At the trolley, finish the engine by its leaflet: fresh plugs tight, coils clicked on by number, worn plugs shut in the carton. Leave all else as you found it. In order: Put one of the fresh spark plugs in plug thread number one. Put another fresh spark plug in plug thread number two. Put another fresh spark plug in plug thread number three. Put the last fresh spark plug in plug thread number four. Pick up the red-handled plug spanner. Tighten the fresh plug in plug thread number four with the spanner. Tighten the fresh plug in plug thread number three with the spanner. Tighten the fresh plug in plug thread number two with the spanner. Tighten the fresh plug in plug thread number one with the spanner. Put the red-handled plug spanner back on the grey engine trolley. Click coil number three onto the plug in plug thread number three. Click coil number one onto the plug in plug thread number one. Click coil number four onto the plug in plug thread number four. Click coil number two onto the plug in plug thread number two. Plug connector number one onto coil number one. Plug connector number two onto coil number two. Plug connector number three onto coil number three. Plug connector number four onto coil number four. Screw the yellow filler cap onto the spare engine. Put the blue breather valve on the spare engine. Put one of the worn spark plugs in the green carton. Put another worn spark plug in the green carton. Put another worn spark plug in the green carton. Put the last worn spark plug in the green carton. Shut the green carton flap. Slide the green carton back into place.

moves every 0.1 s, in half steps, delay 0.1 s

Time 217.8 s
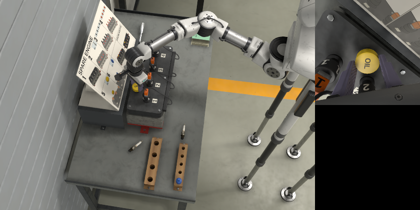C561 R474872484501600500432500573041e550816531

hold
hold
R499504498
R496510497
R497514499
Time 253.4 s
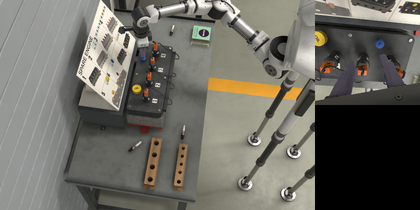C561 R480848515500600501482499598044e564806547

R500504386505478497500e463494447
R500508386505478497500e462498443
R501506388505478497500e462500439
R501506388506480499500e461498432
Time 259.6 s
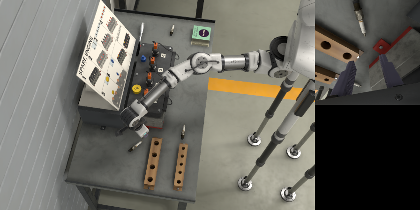C561 R481895436518597517434499575036e540819480

R499584498499500519500e496512518
R499580498500500516500e497520511
R500566500499500510500
R499550503498500505500
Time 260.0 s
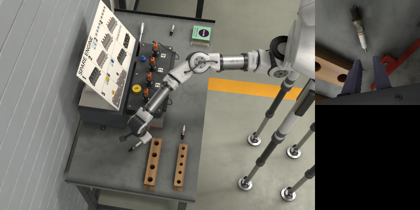C561 R481912435506598518434491575020e539823483

R500526504
hold
hold
hold
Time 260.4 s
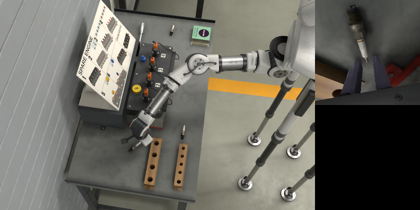C561 R481918436504598517434490575020e539826484

R500468500500500500524
R500434500
R499406498496500505500
R498398496491498509500
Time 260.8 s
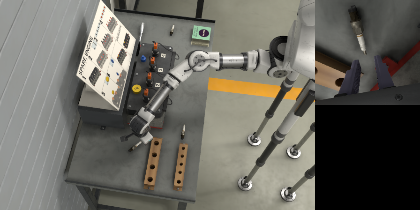C561 R481910436504599517434490575033e539822485

R495404496486498517500e515426549
R495422496483498518500e518432550
R498454496489498513500
hold
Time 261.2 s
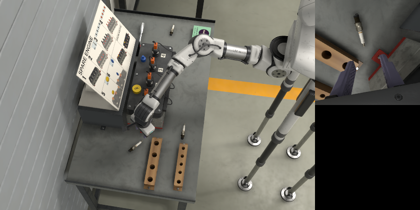C561 R480892435492599507434490575044e542808495

R499500498
hold
R500506500499500498476
R501534502503502494500
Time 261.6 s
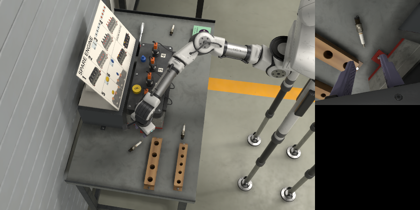C561 R480891435491599506434490575044e543806496

R501568502508502489500
R501598502513502486500e484566454
R503606501515502485500e485578442
R504594503511502487500e490572453
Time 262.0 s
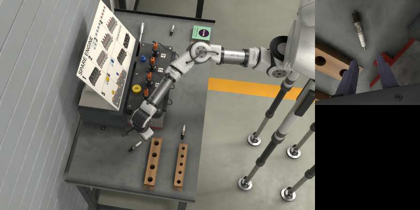C561 R480906435500599512434490575026e540815491

R503574505507502492500e496556472
R501540506e499526489
R499514503
hold
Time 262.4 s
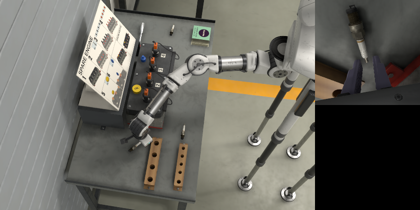C561 R481919436505598517435491575020e539827484

hold
R500468500500500500524
R500434500499500503500
R499404498495498507500e507432530
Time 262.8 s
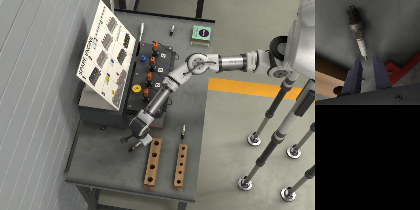C561 R480914436505598517435490575020e539826485

R499396498491498509500e513422536
R497402495486496517500
R497422495484496520500
R498454496487496514500
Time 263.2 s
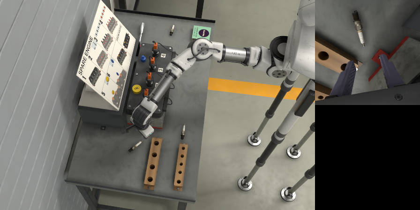C561 R480895435495599509434489574044e541811492

hold
hold
hold
R500534500506502494476
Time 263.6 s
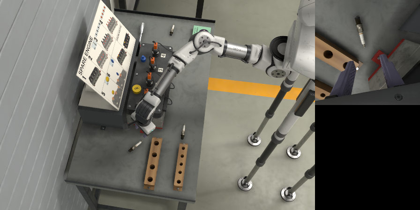C561 R480891435491599505434490574044e543807497

R501568502510504490500
R503600501514504483500
R503606501514504483500
R504596503511502487500e490572453
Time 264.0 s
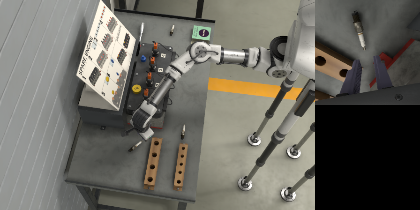C561 R480906435500599513434490575020e540816492

R503574505508500493500e496548468
R500540504504500498500
hold
hold
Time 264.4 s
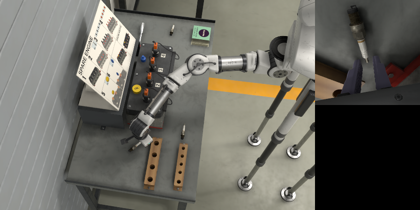C561 R481919436504598517434490575020e539828484

hold
R500468500500500500524
R500434500
R499404498496500505500e507436526
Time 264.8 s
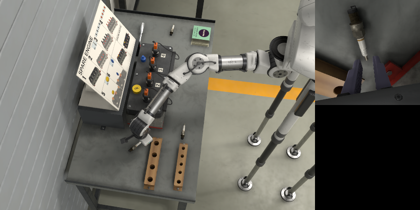C561 R481914436504598517434490575020e539827485

R499398498490498510500e510424540
R497404495484496517500
R495422496483496518500
R496454497489498513500
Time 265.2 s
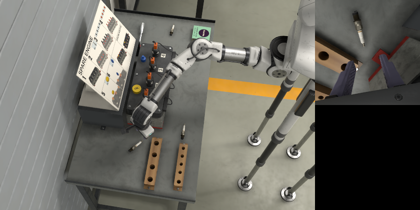C561 R480895435495599509434490574044e541812493

hold
R501500497
hold
R500506500499500498476
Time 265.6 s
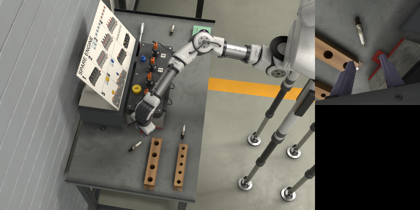C561 R480891435491599506434490575044e542808497

R501534502503500494500
R503568501508502489500e486542466
R502598499513502486500e486560449
R503606501515502485500
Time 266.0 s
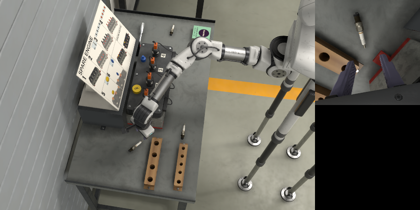C561 R480900435497599509434491575040e541813494

R505596504511502487500
R503574505507502492500
R500540504
R501514502
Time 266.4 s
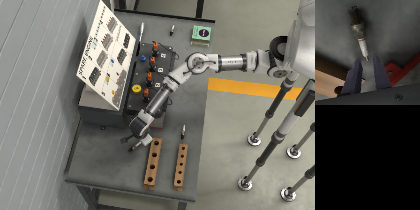C561 R481918435505599516434491575020e539827485

hold
hold
R500500500500500500480
hold
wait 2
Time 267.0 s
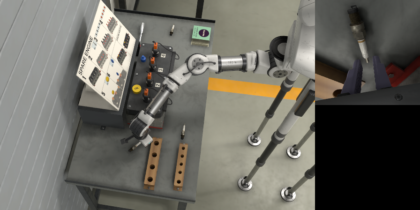C561 R481918436505598517434491575020e539828485

hold
hold
hold
hold
R500466500e502474504
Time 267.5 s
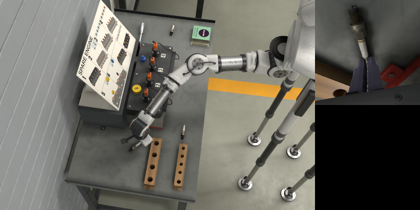C561 R481918436505598517434491575004e539828485

R499430498e504454507
R497398499e506442511
R500390500e507442510
R499384498e513436507
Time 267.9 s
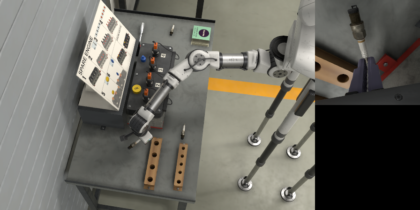C561 R481907435505599516434491575004e539821486

R501382497e513440502
R501382497e514446501
R500384500e515448499
R500384500e517450493
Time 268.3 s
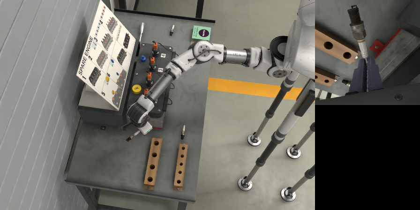C561 R481882435504599516434491575004e542808488

R504384503500502500500
R512390518499510503500e514460522
R524402540499520503500e515464553
R540432565497532504500e516476593
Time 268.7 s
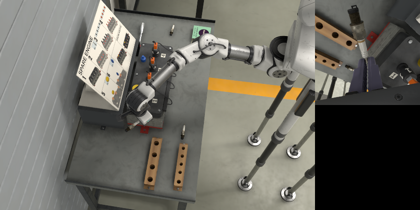C561 R481859436504599516436490576004e545799489

R552460583497542506500e518492622
R557484597495548507500e526502636
R558494598495552507500e531514633
R560502599494552506500
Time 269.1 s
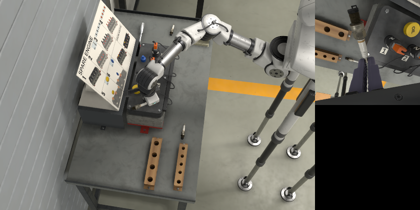C561 R491848452503599513460490591004e550795512

R562504598496552505500
R563504600495550503500e560512611
R562502598495550503500e566516605
R560502599493552504500e576508598
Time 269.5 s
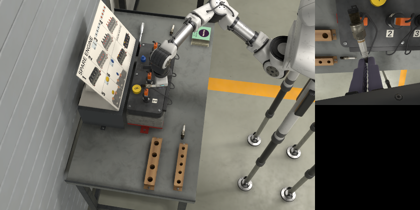C561 R503848472502600508495492600004e560797536

R560502599495552503500e587496589
R562502598495552503500e594496581
R560502599494550501500e599496574
R559502597494550501500e595518571
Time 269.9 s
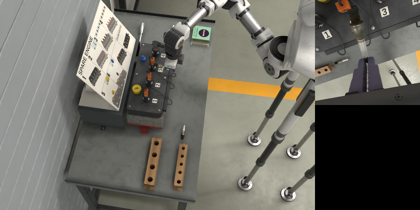C561 R516848493501600504532496595004e577797555

R559502597494550501500e593536568
R560504599494550501500
R560502599495550498500
R560500599495552498500
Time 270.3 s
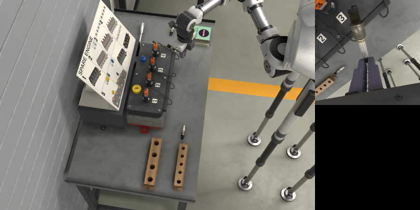C561 R528848513500600499563501578004e598802569

R559500597495552498500e610506527
R560502599495550498500e611508520
R560502599495550498500e607510513
R559502597494550497500e601512507
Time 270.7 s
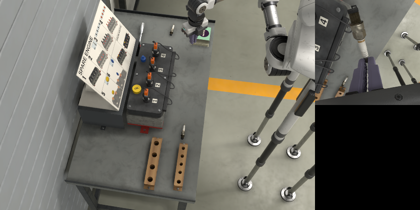C561 R541848533500600494587503549004e621804576

R559500597494550497500e599494494
R559502597494550497500e594490488
R559506597494550497500e584498487
R556528590494546497500e568516491
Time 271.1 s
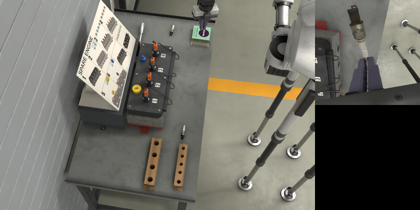C561 R553849553499599489599503515004e641805575

R548554581495540496500e556528495
R535582556497528495500e539540501
R520602532499516498500e523548506
R508614514500506500500e514556509
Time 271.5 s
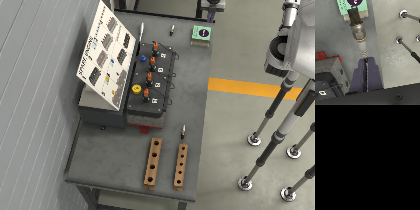C561 R563859570498599486599500487004e654810574

R502614504e506570511
R500600500
R499580498
R499546498
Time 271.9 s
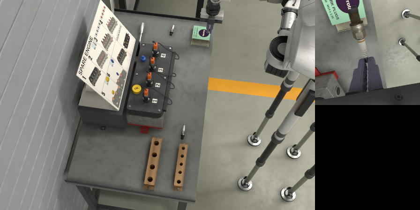C561 R564882571498599485599500484004e655823576

hold
hold
hold
hold
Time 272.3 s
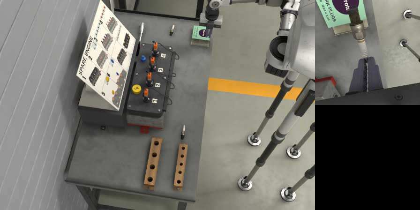C561 R564888571498599486599500484004e655827576

R493512490485500501500
R482524480466500505500
R474536469452502508500
R470540466444502510500
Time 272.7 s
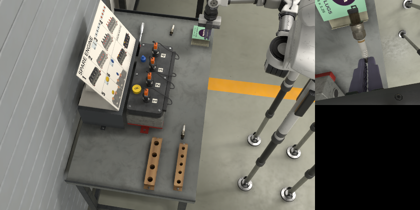C561 R560892567495594466599500484004e653836577

R473540471441502509500e478584498
R479536482444500510500
R489530501456500508500
R498526517471500505500
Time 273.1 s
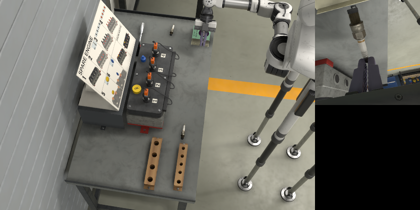C561 R556899564489574433599499483004e649852576

R503524523
R504524520500500500500
R504524516511500499500
R501522511515500499500
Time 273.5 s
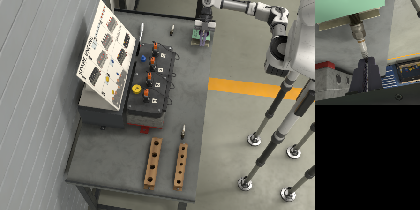C561 R557904567489570430599499483004e647855576

R501514506512500498500
hold
R501504502
hold
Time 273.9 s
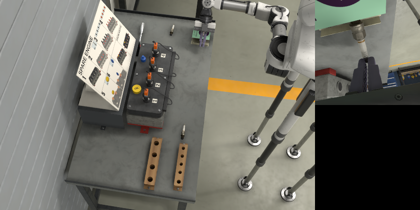C561 R557906568490575435599499483004e648854576

R501502502
R501500511
R505502522
R506502528502500499500
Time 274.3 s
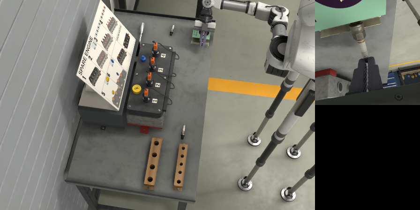C561 R557906571490575435599499483004e647854576

R505502531e493490504
R505500531503498501500e491488505
R505500531503498501500e493490504
R506502528
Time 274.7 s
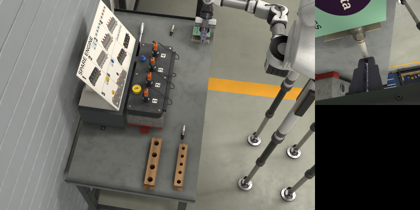C561 R558907576490576436599500484004e646853576

R505502529502500499500
R505502531504500498500
R506500528
R505500518
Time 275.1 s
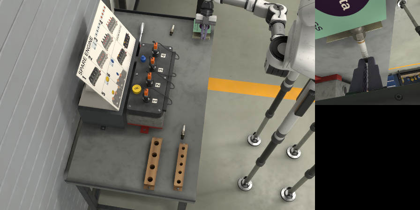C561 R560907582491577437599499484004e645852577

hold
R500500500501498502500
R500500500
R500500500500500500500
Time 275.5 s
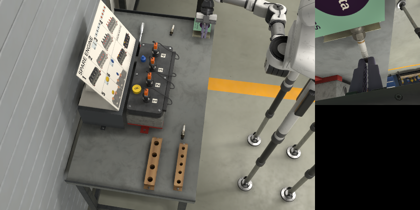C561 R560907584491577437599500485004e644852577

R500500500502500499500
R499506503508500498500
R501510506517500498500
R501512506520500498500
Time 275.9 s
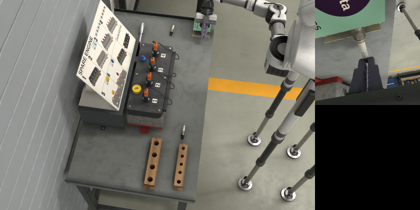C561 R560908584491580440599499485004e644851577

R501512506519500497500
R500508504512500498500
hold
hold
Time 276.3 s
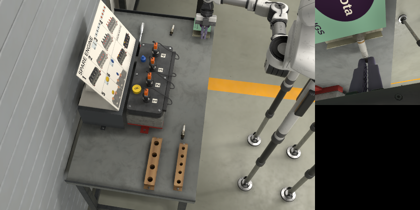C561 R560910585493586449599500485004e646850577

hold
R502508504512500498509e505484502
R501516511525500496500
R502518521528500496500
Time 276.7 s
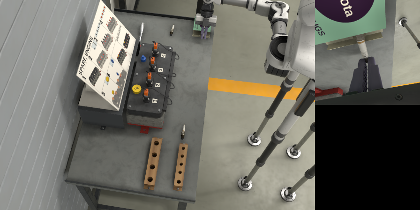C561 R560911585494589454599499485004e646849577

R505514531523500497500
R506510533515500499500
R505508531511500499500
R505508531511500499500
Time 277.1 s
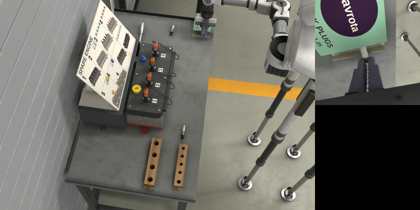C561 R561914591495594467599500485005e647846578

R504508528510500497500
R502506517508500498500
R501502506
R500500500500500500509
